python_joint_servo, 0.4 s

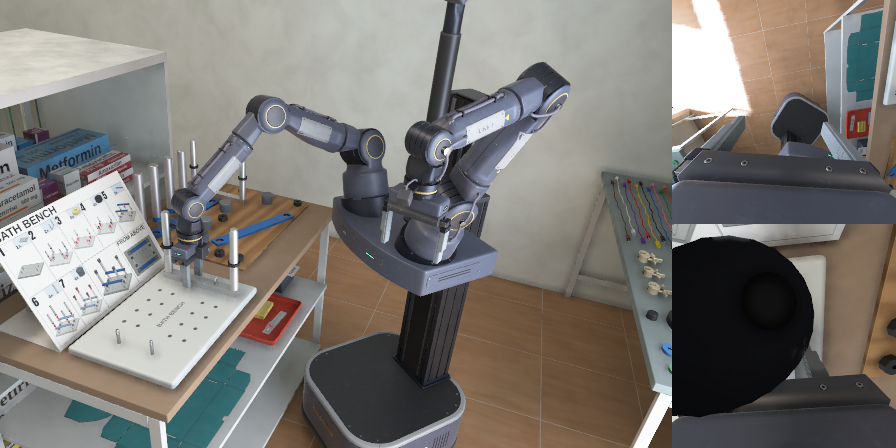R joints -8 69 -11 63 -13 50 62, 608 -154 758, 0 0 -100, -76 -65 0, 47. L joints -9 -12 -18 112 -24 76 21, 299 348 1065, 0 0 -100, 43 -90 0, 110. Torso joints 503. Base. Camera 955 1071 1618, -48 -74 -47, -86 50 8
right.servo_j([-0.135, 1.204, -0.195, 1.103, -0.220, 0.877, 1.076])
right.gripper.move(0.047)
left.servo_j([-0.156, -0.201, -0.323, 1.957, -0.423, 1.334, 0.372])
left.gripper.move(0.110)
torso.move(0.503)
base.move(0.000, 0.000, 0.000)

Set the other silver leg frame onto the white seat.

right.servo_j([-0.145, 1.172, -0.196, 1.115, -0.219, 0.898, 1.076])
right.gripper.move(0.050)
